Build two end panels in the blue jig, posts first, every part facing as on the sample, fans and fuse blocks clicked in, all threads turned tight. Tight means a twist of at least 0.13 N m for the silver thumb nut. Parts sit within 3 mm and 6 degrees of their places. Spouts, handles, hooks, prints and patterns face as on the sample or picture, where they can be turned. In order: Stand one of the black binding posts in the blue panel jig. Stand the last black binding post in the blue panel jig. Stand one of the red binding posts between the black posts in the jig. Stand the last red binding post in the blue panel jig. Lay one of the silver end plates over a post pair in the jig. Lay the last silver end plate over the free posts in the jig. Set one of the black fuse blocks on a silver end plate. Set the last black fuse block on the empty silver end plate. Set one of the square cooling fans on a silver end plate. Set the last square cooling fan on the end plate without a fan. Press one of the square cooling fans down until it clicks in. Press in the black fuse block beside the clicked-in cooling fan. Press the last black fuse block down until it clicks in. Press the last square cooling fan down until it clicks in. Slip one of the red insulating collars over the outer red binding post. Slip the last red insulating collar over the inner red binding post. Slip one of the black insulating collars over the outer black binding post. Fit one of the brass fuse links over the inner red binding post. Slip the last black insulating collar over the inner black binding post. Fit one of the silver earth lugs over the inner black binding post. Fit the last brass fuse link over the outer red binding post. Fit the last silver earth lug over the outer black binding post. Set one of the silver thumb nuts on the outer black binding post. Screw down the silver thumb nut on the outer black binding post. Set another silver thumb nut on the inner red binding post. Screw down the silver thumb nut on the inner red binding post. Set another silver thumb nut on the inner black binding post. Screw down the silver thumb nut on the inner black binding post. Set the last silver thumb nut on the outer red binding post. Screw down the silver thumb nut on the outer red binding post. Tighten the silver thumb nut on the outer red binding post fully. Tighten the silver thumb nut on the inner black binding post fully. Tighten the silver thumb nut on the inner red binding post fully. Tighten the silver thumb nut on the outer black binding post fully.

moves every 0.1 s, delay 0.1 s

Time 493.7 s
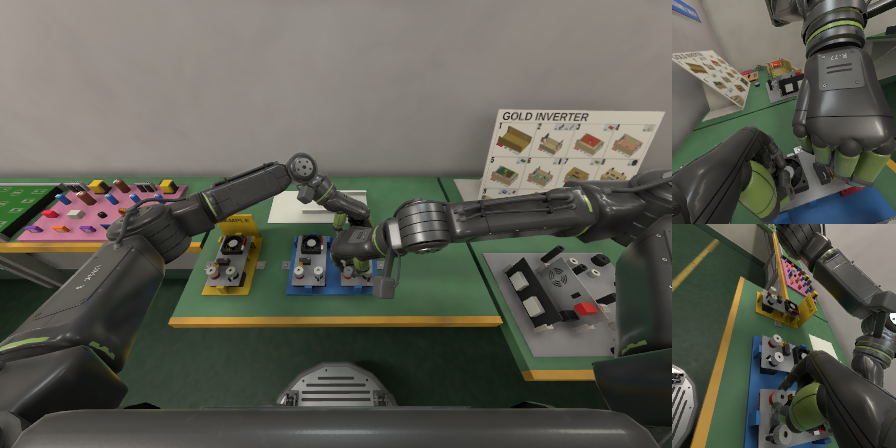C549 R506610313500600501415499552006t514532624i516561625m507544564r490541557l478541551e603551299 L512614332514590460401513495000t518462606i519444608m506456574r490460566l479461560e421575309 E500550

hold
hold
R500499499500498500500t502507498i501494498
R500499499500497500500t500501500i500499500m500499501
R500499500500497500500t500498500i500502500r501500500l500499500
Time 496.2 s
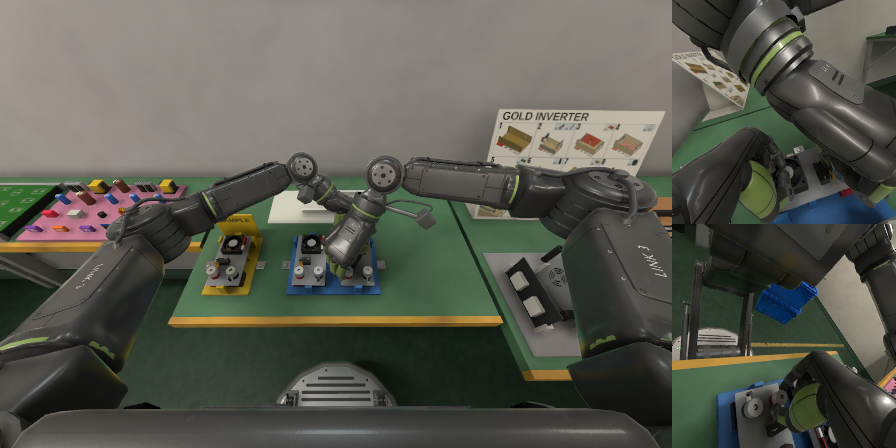C549 R506610312499600501430500428009t515530625i515563626m506543574r490540566l479539560e590556307 L512614332514590460401513495000t517462606i519444608m506456574r490460566l479461560e421574309 E500550

Rt501505499i501496499
R500500500500502500500t501511497i501493497m500500498r500500498l500500498
R500500500500513500500t501512497i501492496m500500497r500500497
R500499500500527500500t501506498i501495498l501500497
R500499499501535500500m500500497r500500497
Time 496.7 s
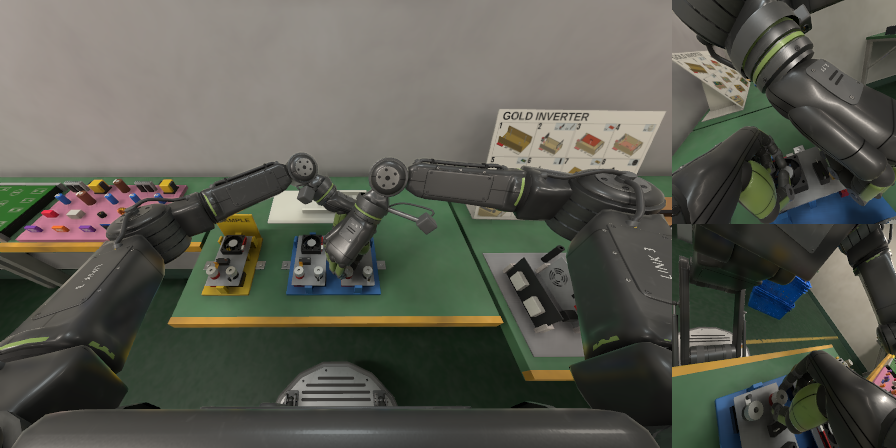C549 R506610312500600501421500439007t515531624i516561625m506544572r490540563l479539558e591556306 L512614332514590460401513495000t517462605i519444608m506456574r490460566l479461560e421575309 E500550

R500499499501537500500m500500497r500500497l500500497e523488486
R500499500500538500500t501506499m500500497
R500499500500537500500t501508499i500493498m500500497r499501498
R500499499500537500500t501506499i500494498m500500497r499501498l500501498 Lt497504502
R500499499500536501500i500495499
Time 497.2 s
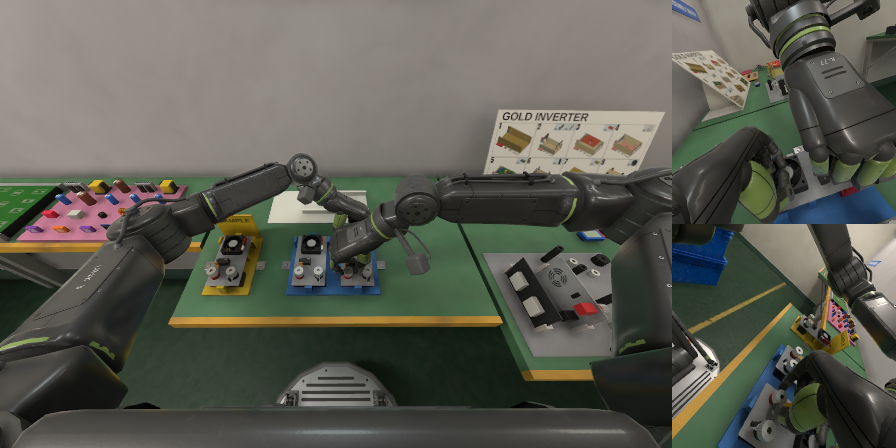C549 R506610313501600502400501502007t514531624i516562625m506544568r490540560l479539555e601550299 L512614332514590460401513495000t517462605i519444608m506456574r490460566l479461560e421575309 E500550

R500499499500536501500t502505499m500501498r500501499
R500499500500536500500t503506499i501494499l500501500
R499499501500527500500i501492498r500501499l500501500
R500499501500513501500t501506498i501491497l500501499e496502502 Lt497503502
Rt501505499i501495498
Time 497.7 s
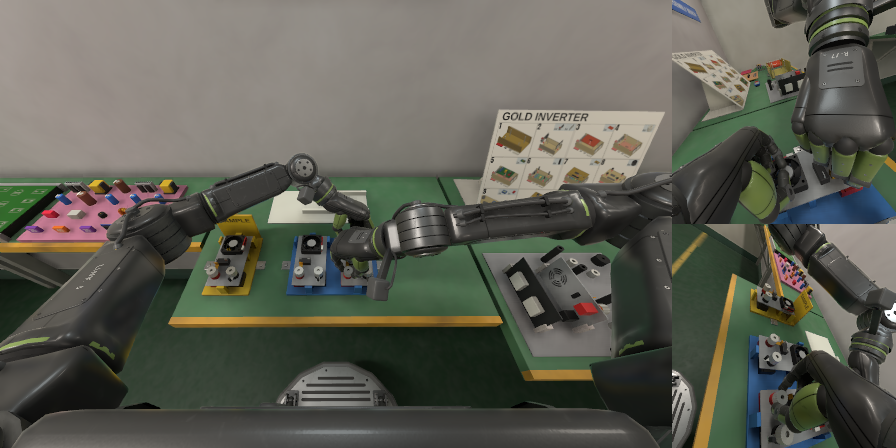C549 R506610313500600501417499555007t515531624i516561625m506545565r490542558l478541553e602552299 L512614332514590460401513495000t517462604i519444608m506456574r490460566l479461560e421575309 E500550

Rl501500500 Lt496503503
Rt501505499i500496499
R500499500500499500500t501502500i500498500l500500501
R500499500500497500500t500499500i499500500l499500500
R500499499500497500500t500497500i500502500 Lt496503503
R500499499500496500500t500496500i500503500
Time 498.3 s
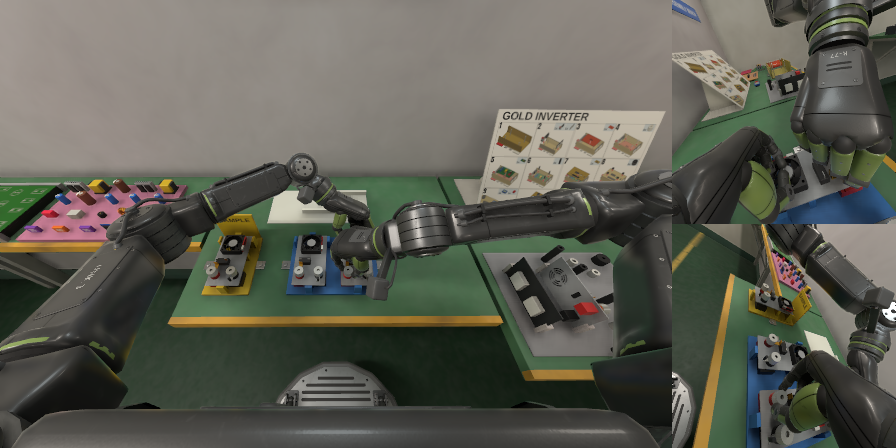C549 R506610313499600501416499554008t515530625i516562625m506545565r490542558l478541553e602551299 L511614332514590460401513495000t517462604i519444608m506456574r490460566l479461560e421575309 E500550

R500500499500487499500i500503500e501491499 Lt496503504e500502499
R500500499500475499500m500500501r500500501l501500501
R500499500500468500500i499502500m500501503r500499504
R500499500500466500500m500499507l501498505 Lt496504504
R499499500500465500500r500500504
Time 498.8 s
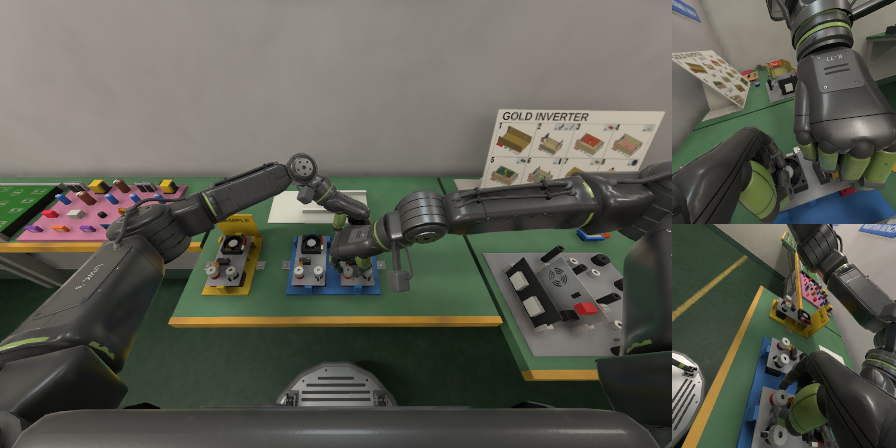C549 R506610313500600501403500524014t515526625i515566625m506545566r490542559l478541554e603546298 L511614332514590460401513495000t517462605i519444608m506456574r490460566l479461560e421575309 E500550

R499499499500462501500r500501503l500500503e491523507
R500499499500458501500m500500502r500500502l500500502
R501499499500455500500m500500502r500500502
R500499499500454500500m500500502
R499499499500465500500r500499501l501500501
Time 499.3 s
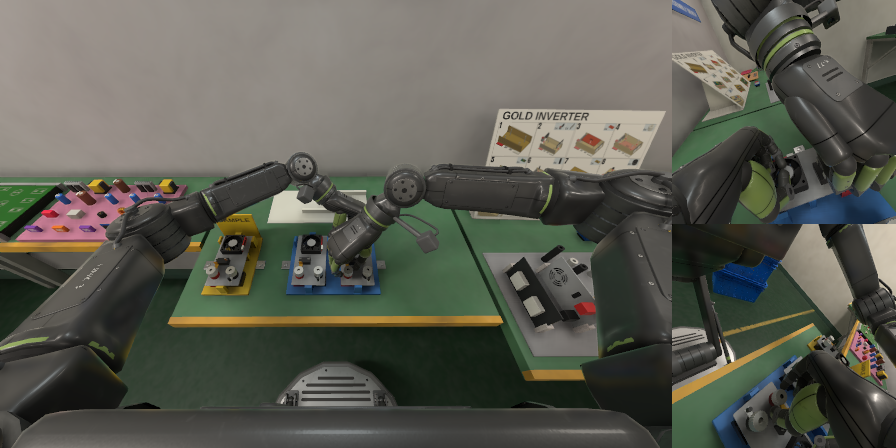C549 R506610313500600501411500454014t515526625i515567625m506543573r490541564l478539558e596554303 L511614332514590460401513495000t518462606i519444608m506456574r490460566l479461560e421574309 E500550

R499499499500482500500r500499501
hold
R501500499r500500501 Lt496505503
hold
hold
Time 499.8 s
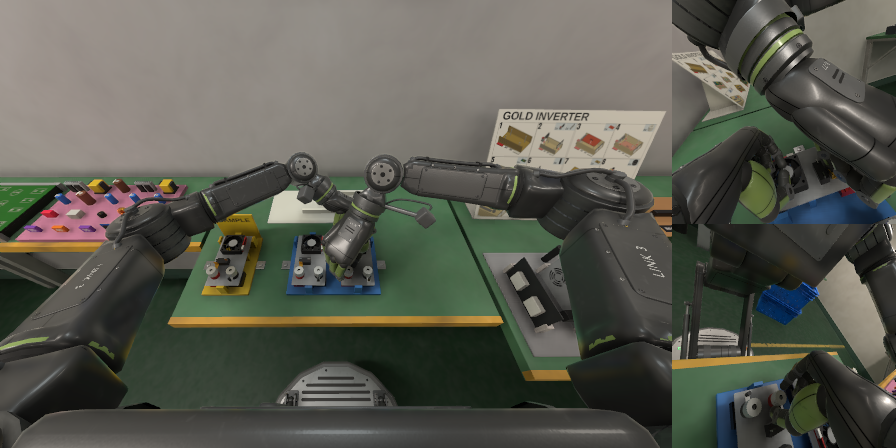C549 R506610312500600501431500428014t515526625i515567625m506543574r490540566l479539559e589556307 L512614332514590460401513495000t517462606i519444608m506456574r490460566l479461560e421574309 E500550

hold
R501500500
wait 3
Rt500506500i500495500
R500499500500501500500
Rt500506500i500495500
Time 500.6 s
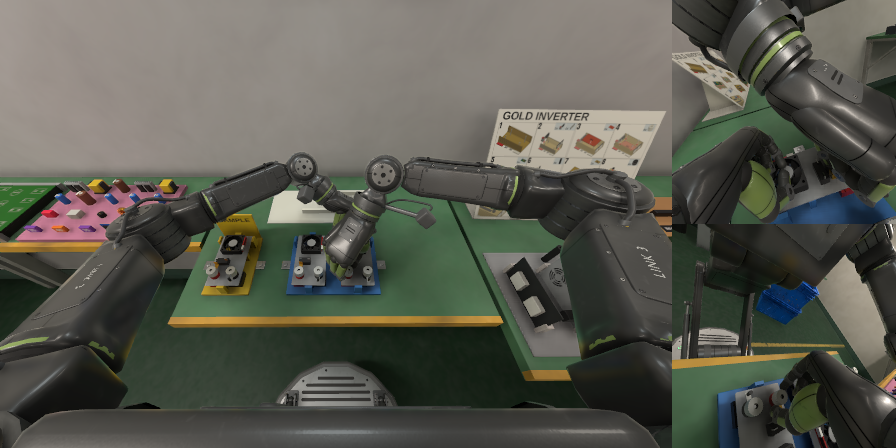C549 R506610313500600501431500428010t515529625i515565626m506543574r490541566l479539559e589556307 L512614332514590460401513495000t517462605i519444608m506456574r490460566l479461560e421574309 E500550

R500499500500501500500t500506500i501494500 Lt496505503
Rt501505499i501495499
R500500499500503500500t501509497i502491497m500500497r500500497l500500498
R500500499500516500500t501513495i502487495 Lt496505504
R500499499500530500500m500500497r500500497l501500497e520492489
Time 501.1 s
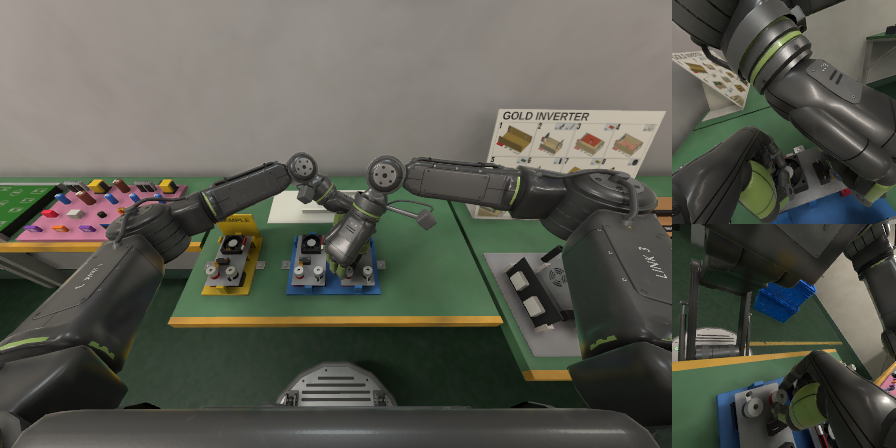C549 R506610313500600501427500432006t515532625i516562626m506544573r490541565l479540559e590556306 L512614332514590460401513495000t517462605i519444608m506456574r490460566l479461560e421574309 E500550

R500499500501536500500t502515496i501487496m500500497r500500497
R500499500501537501500t504515496m500500497r500500497l501501498
R500499500500537501500i502487496m500500497r500500497l500500498
R500499500500537500500
R500499500500537500500m500500497r500500497l500500498
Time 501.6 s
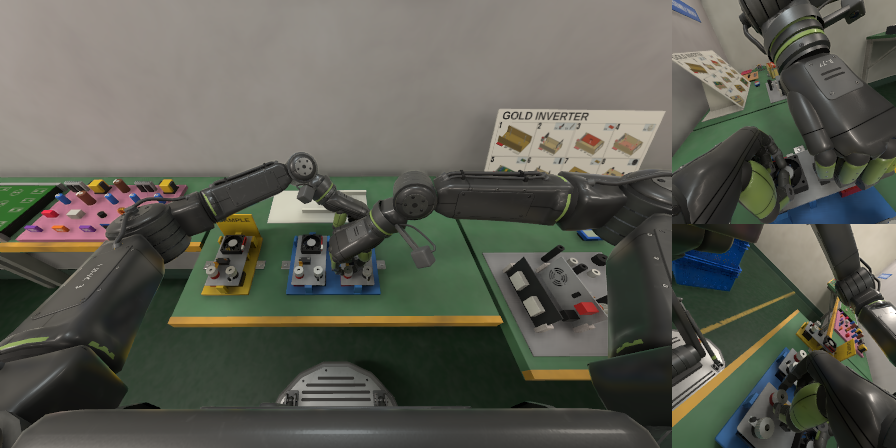C549 R506610313500600502400500498005t513532624i516561626m507544568r490540560l479540555e602550299 L511614332514590460401513495000t517462606i519444608m506456574r490460566l479461560e421574309 E500550

R500499500500538500500e507505495 Le500502499
R500499500500538500500
R500499500500535501500t508514496m500500497r500501498l500501498
R499499499500523501500
hold
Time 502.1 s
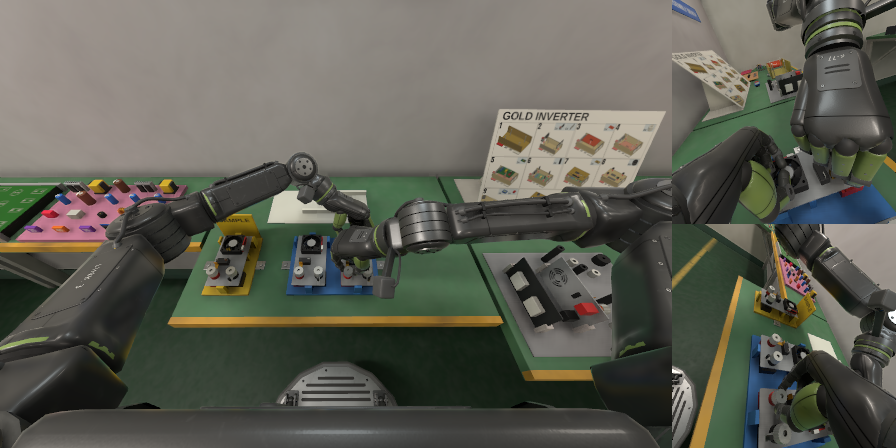C549 R506610313499600501415499553005t510533624i516561626m507544564r490541557l479541552e603553298 L511614332514590460401513495000t518462606i519444608m506456574r490460566l479461560e421574309 E500550

R499499499t510514496m500501499r499501499l500501499
hold
Rt508511497i501491497 Lt496505503
R499499499500499500500t502504499i500497499r501500500
R499499499500497500500t499499500i500501500m500499500l500499500
R499499499500496500500t498497500i500503500
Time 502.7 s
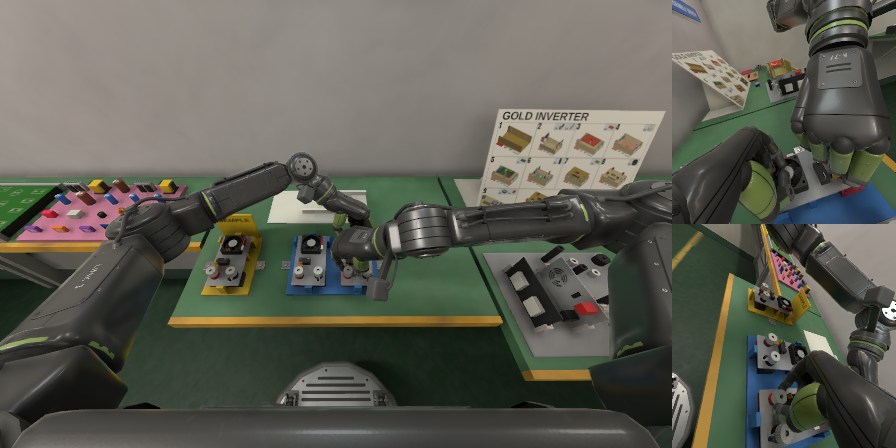C549 R506610313499600502416498555007t512531624i516561626m507545563r490542556l478542551e603554298 L511614332514590460401513495000t518462606i519444608m506456574r490460566l479461560e421574309 E500550

R500499499500494499500t499496500i500505500
R500500499499483499500t502495500i500505500m500500504r499500503l500500503
R500500500499471499500t503497500i499503500m500499507r499499503l501499503e501483499 Le500503499
R500499501500465500500t503499500m500498507r499499507l501499506
R499498500501464501500m500500506
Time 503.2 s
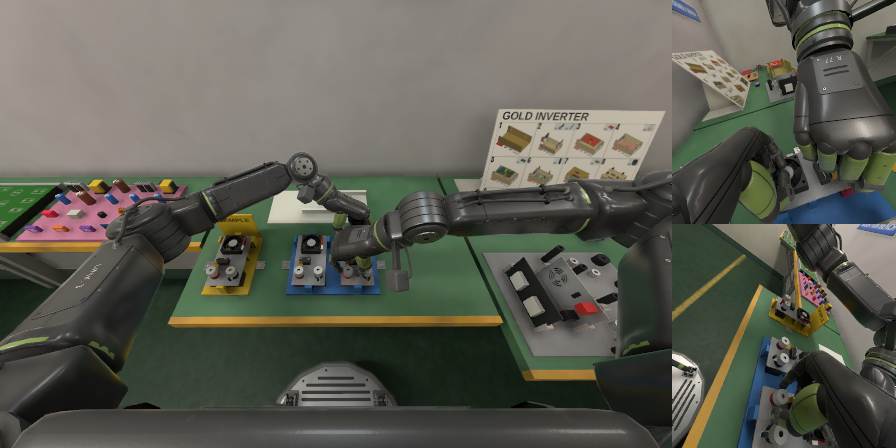C549 R506610313500600501403500525014t513526625i516567626m507543568r490541559l478540554e603551298 L512614332514590460401513495000t518462605i519444608m506456574r490460566l479461560e421574309 E500550

R499499499500463500500t502501500m500500502l500499504
R500499499500460500500m500500502r500500502
R500500499500458500500m499500502r500500502
R500500499500458500500l501500501
R499499499500466500500r500500502e476506514
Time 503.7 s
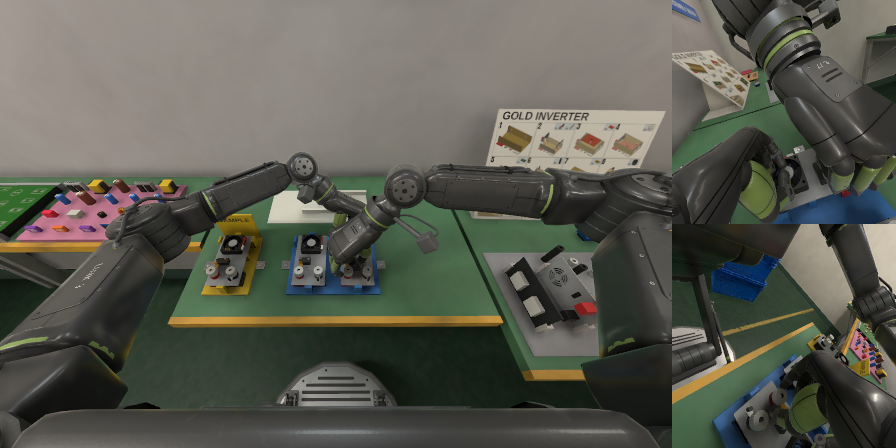C549 R506610313500600501411501455013t515527625i515567626m506542573r490540565l478539559e597553302 L512614332514590460401513495000t518462605i519444608m506456574r490460566l479461560e421574309 E500550

R499499499500482500500m500501501
R500499499m500501501
hold
hold
Rt500506500i500495500
hold
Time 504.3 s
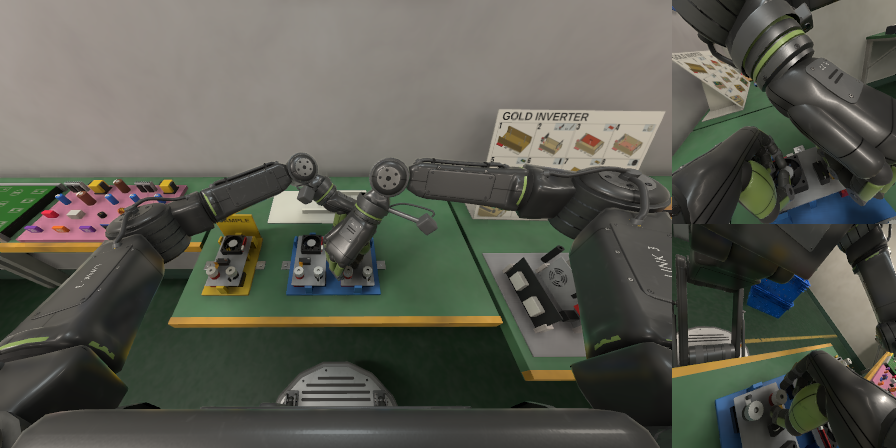C549 R506610313500600501424501435013t515527625i515567626m506543574r490540566l479539559e591555306 L512614332514590460401513495000t517462605i519444608m506456574r490460566l479461560e421574309 E500550

Ri500494500
Rt500500499i501494500
Rt500509497i501491497r500500499
Rt502520493i503481493m500500497r500500497l500500498
Rt503530488i505473487
Ri505474488m500500497r500500497l501500497
Rt504528489i505474488m500500497r500500497
